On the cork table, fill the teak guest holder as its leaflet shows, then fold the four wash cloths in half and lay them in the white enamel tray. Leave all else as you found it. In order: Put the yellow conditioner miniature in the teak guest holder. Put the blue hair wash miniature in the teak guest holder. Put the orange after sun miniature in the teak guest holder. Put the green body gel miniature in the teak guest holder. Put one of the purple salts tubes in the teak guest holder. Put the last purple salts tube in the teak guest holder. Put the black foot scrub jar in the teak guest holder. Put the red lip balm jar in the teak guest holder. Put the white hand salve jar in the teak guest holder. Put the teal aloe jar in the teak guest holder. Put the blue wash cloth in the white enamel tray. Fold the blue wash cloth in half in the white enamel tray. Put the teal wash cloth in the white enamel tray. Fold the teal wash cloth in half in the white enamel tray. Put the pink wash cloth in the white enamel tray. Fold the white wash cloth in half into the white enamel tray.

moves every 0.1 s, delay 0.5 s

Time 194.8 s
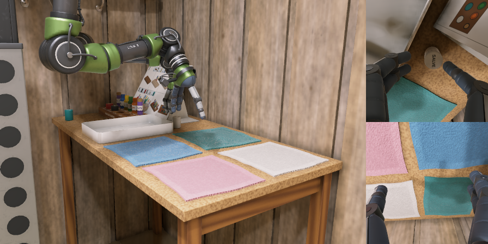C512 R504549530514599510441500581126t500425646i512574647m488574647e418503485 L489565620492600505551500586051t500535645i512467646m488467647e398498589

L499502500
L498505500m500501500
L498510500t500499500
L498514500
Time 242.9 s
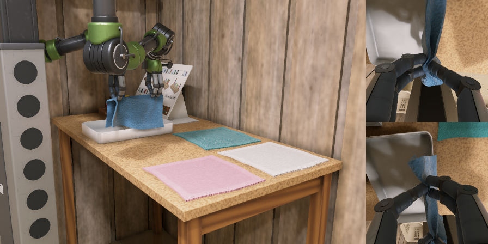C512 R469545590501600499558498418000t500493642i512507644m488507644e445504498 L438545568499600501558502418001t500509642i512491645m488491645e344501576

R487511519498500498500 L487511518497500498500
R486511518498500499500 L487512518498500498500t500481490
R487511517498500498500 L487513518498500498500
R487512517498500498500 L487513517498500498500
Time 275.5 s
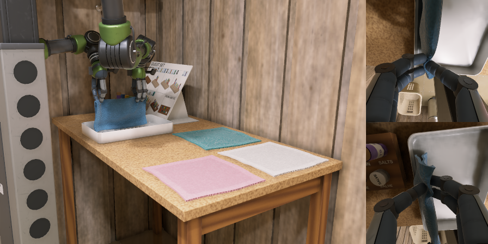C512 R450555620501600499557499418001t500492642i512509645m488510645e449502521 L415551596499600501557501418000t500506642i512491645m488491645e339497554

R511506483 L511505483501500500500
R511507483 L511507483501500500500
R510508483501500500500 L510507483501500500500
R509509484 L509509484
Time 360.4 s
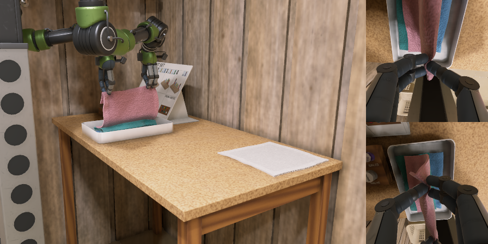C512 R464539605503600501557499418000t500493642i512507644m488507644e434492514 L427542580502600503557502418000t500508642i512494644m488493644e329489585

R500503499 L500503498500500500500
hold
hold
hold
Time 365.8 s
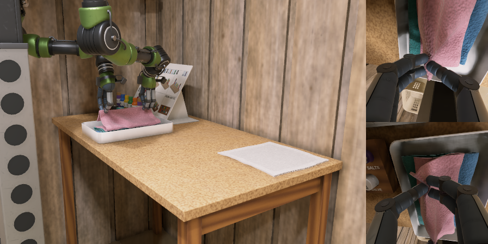C512 R458561613489599512557516419000t500493642i512507644m488507644e436492517 L421560587487598514557519420000t500508642i512493644m488493644e333490585

Ri500502500m500502500
hold
hold
Lt500499500
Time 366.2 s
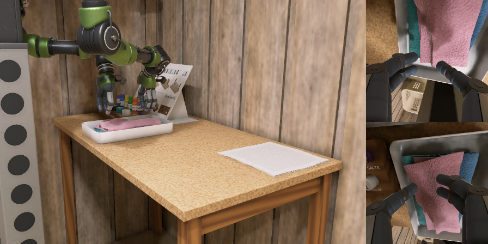C512 R458561614489599512557516419035t500473645i512525646m488525646e436492517 L421560587487598514557519420035t500527645i512474646m488474646e333490585

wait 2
R501496497500501499500 L502497498499500499500t500500499
R504492494499501498500t500499500i500501500m500501500 L505493495499500498500t500502500i500499500m500499500
R509484488498501497500 L511486490498501497500t500502500
R515478483497500496500t500498500i500502500m500502500 L518481485497501496500t500502500i500498500m500498500
R525477478496500496500m500502500 L528481481496501495500
R534481477495500496500t500498500i500502500m500503500 L537485479496500495500t500502500i500498500m500498500
R541489476495500496500m500502500 L543491479496500496500
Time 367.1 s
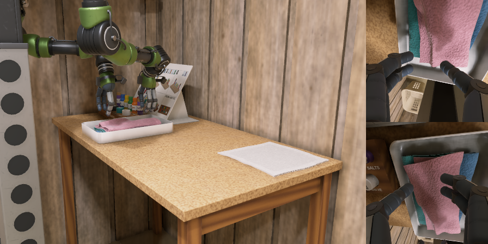C512 R458561613489599512557516419043t500470646i512529647m488529647e436492517 L421560587488598514557519420042t500530646i512471647m488471647e333490585

R545495478496500496500t500498500i500502500m500502500 L547495479496500497500t500502500i500498500m500498500
R546499479497500496500 L548498480496500497500
R545499479497500497500t500498500i500502500m500502500 L548499481496500497500t500502500i500498500m500498500
R545500481496500497500 L548500483497500496500
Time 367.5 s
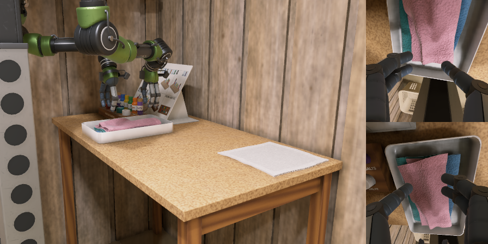C512 R463555608494599509557511418046t500468646i512531647m488531647e435492514 L427554583492599511557513419046t500532646i512469647m488469647e336490586

R546499484496500496500i500502500 L548500485497500496500i500498500m500498500
R547501487t500499500 L549500488t500501500
R548501491498500497500t500499500m500501500 L550501491498499497500t500501500
R549502495499499497500i500501500 L551502495
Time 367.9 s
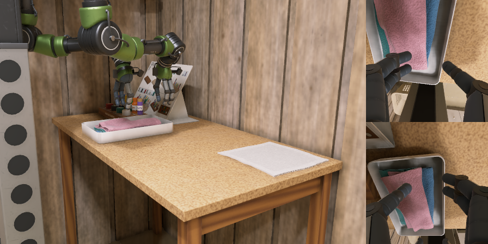C512 R479552601498600504557504418049t500466645i512532647m488533647e437492516 L444552576497600506557507418049t500534646i512468647m488467647e350492587

R549502497t500498500i500501500m500502500 L551502498499499497500t500501500i500499500m500499500
R548502499499499497500 L551502500t500501500
R547502500i500501500 L549502501500499497500i500499500m500499500
R541502501500499497500i500501500 L543502501500499497500t500501500i500499500
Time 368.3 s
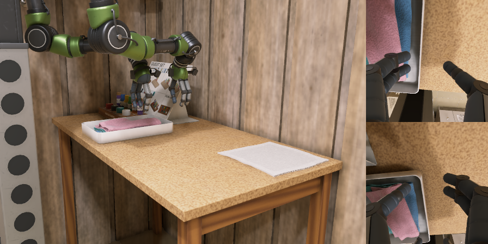C512 R496552595502600500557499418052t500465645i512534647m488534647e444490520 L462552571500600503557502418052t500535646i512466647m488466647e366491587

R533501500 L535501501
R522500500 L524500500
R513499500 L514499500
R505499500 L506499500
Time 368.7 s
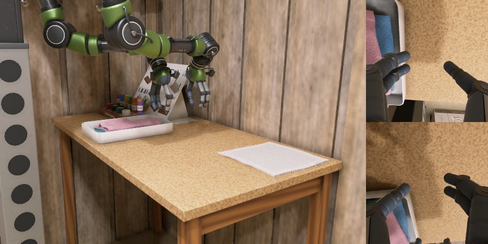C512 R512553594504600500558497418054t500464645i512535647m488535647e455487527 L479553570503600502558500419053t500536646i512465647m488465647e383487586

R501499500
hold
hold
hold
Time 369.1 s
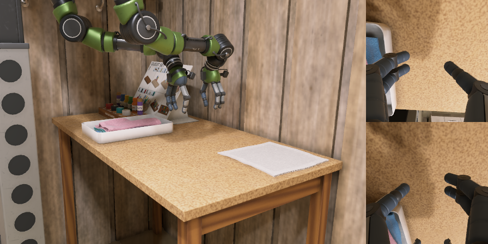C512 R528554594507600500559496419056t500463645i512535647m488536647e465483531 L496554571505600502559499419055t500537646i512465647m488465647e397482586

hold
hold
R498499501 L498499501
hold
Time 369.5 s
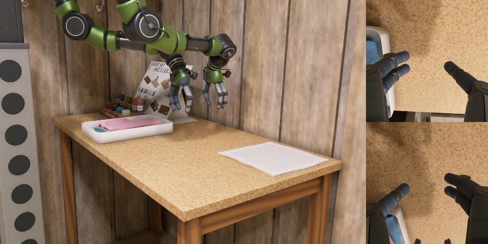C512 R530555594507600500559496419056t500463645i512535647m488536647e466482532 L497554571505600502559499419055t500537646i512465647m488465647e399481586

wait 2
B500499500
B500493499
B501484498
R500499499 B502472497
R501500497500500500500 L502500497500500500500 B502462496
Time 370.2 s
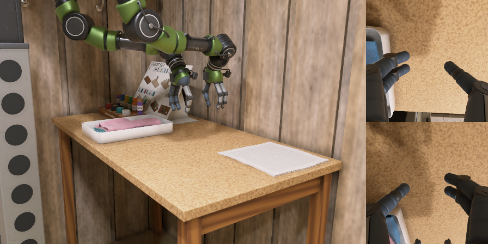C512 R530555595507600500559496419056t500463645i512535647m488536647e466482532 L497554571505600502559498419055t500537646i512465647m488465647e399481586

B503453494
B503448493
B503444493
R499499500 B503443494
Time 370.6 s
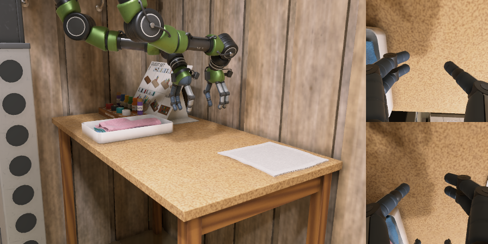C512 R531554593507600499558495419056t500463645i512535647m488536647e468482530 L499554569506600501559498419055t500537646i512465647m488465647e401481584

B503445494
B503449494
B503455494
B502463496
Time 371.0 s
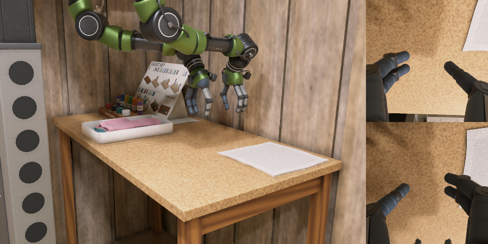C512 R549555574507600499557495418056t500463645i512535647m488536647e482482516 L517554552505600501557498418055t500537646i512465647m488465647e416481571

B501473497
B501485498
hold
hold
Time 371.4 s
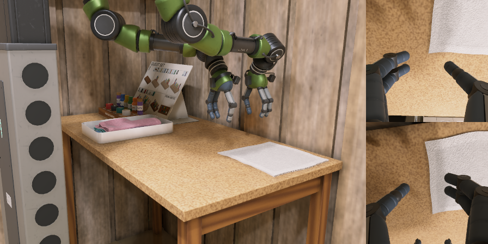C512 R567555555507600499555495417056t500463645i512535647m488536647e499482498 L534554533505600501556498417055t500537646i512465647m488465647e434481554

hold
hold
hold
hold
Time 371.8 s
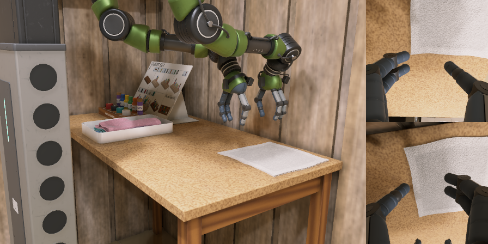C512 R575555547507600499555496416056t500463645i512535647m488536647e508482488 L542554525505600502555498416055t500537646i512465647m488465647e443481545

hold
hold
hold
hold
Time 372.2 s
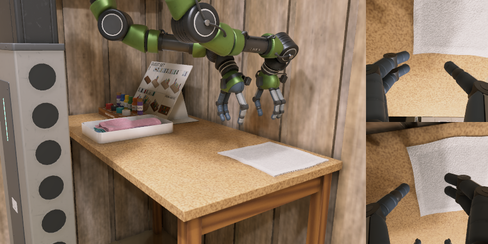C512 R574554548507600499555495416056t500463645i512535647m488536647e507482488 L540554526506600501555498417055t500537646i512465647m488465647e443481546

hold
hold
R499501499 L499501499
R499506500e502506501 L499507500e501507500
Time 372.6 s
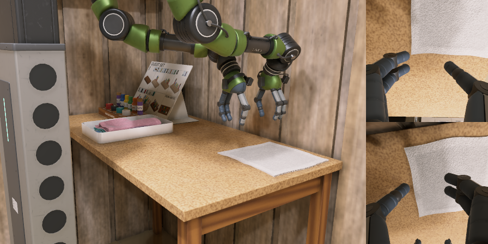C512 R575555547507600499555495416056t500463645i512535647m488536647e508482488 L541554525505600501555498416055t500537646i512465647m488465647e444481545

R499515500e502515501 L498515500e501516500
R498523501e502522501 L498523501e502523500
R498527501e502524501 L499527501e502524500
R498526500e502524501 L499526500e502524500
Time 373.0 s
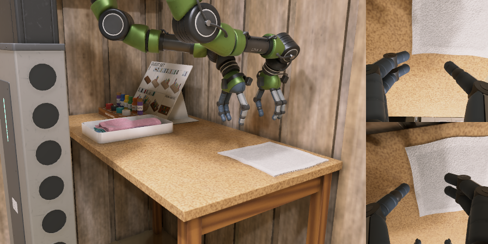C512 R574555548507600499555495416056t500463645i512535647m488536647e508482488 L541554526506600501555498417055t500537646i512465647m488465647e443481545

R499520500e501524500 L499520500e501524500
R499510499
L498503500
hold
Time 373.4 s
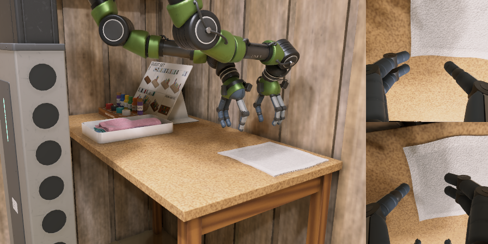C512 R574561548507600499555495416056t500463645i512535647m488536647e508486488 L541560526505600501555498416055t500537646i512465647m488465647e443485545

L498500500
hold
hold
R499501501t500504500i500496500m500496500 L499501501t500496500i500504500m500504500
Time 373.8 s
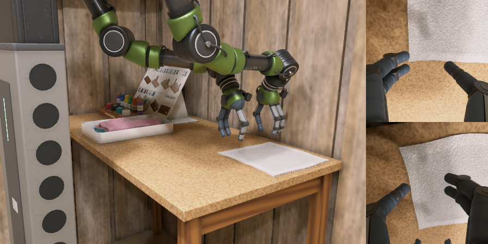C512 R574568548507600499555495416056t500463645i512535647m488536647e508495488 L541567526505600501555498416055t500537646i512465647m488465647e443494545

R498503502i500497500m500497500 L499503502t500494499i500504499m500504499
R498507503501500501500t500512497i500490498m500490498 L499507503501500501500t500497500i500503500m500503500
R498510505t500505500i500495500m500495500 L499510504t500496499i500504499m500504499
R498514506501499502500t500504500i500495500m500495500 L499514505501500502500t500488497i500510498m500510498
R498516507501499502500t500503500i500498500m500498500 L498517506501500502500t500496500i500505500m500505500
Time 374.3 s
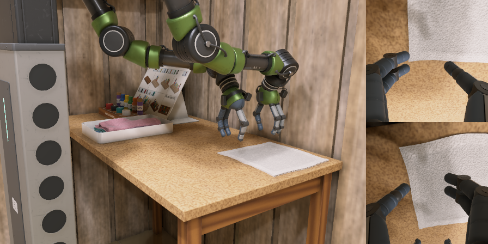C512 R574567548507600499555495416056t500463645i512535647m488536647e508495488 L541567526505600501555498416055t500537646i512465647m488465647e443494545

R499518506t500501500i500498500m500498500 L499518506t500500501i500500501m500500501
R498518504t500506499i500495499m500495499 L499518504501499501500t500496500i500503500m500503500
R498515502t500500501i500499500m500499500 L498516502t500500501i500501501m500501501
R498512500t500505499i500496499m500496499 L498513500t500496499i500504499m500504499
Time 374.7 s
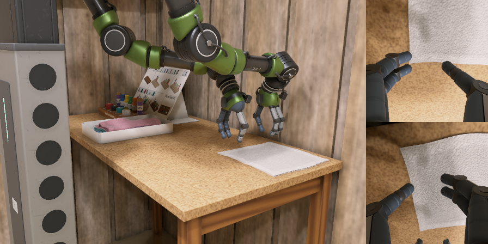C512 R574569548506600499555496416042t500471644i512529646m488530646e509494489 L541569526505600502555499417047t500532645i512468646m488468646e445493545

R499508499t500498501i500501501m500501501 L498509500t500502501i500499501m500499501
R499505500t500498501 L498506500m500499500
R499502500i500502501
hold
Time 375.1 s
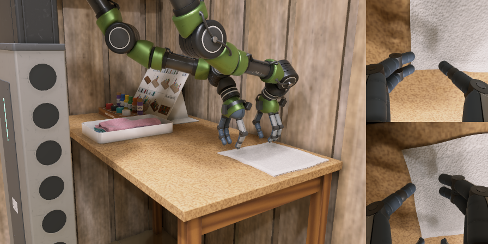C512 R574576551504600500555498417035t500474644i512526646m488526646e512492492 L541576529502600503555501417037t500527645i512473646m488473646e448491546

Lt500501500
hold
hold
hold
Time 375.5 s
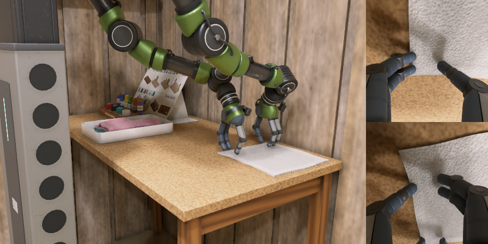C512 R574580551504600500555498417032t500475645i512524646m488525646e514491493 L541580529502600503556502417033t500525645i512475646m488475646e450490546

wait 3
R499500500 L498500501
R499501500 L498501501
R499503500 L498503500
R499504500 L499504500
R498505500 L499505500
R499505500 L499505500
R499504500t500499500 L499504501
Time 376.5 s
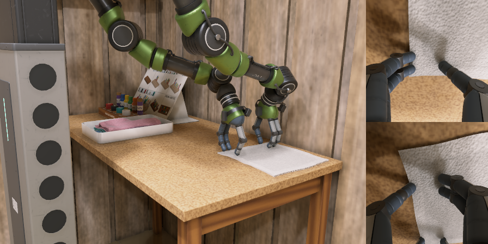C512 R574581551504600500555498417035t500473646i512525647m488526647e514490493 L541581529502600503556502417036t500527645i512474647m488474646e450489546

hold
R499503500 L498503501i500501500
Lt500501501i500501499m500501501
Rt500498500i500501500
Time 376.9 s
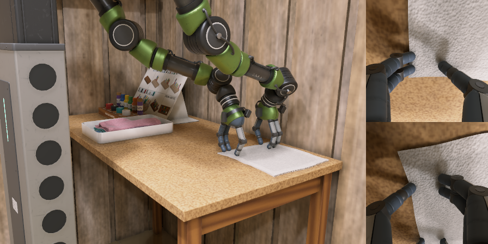C512 R574582551504600500555498417035t500473646i512526647m488526647e515490493 L541581529502600503556502417036t500527645i512474647m488474646e451489546

Lt500502501i500502499
hold
Rt500498501
Li500501500
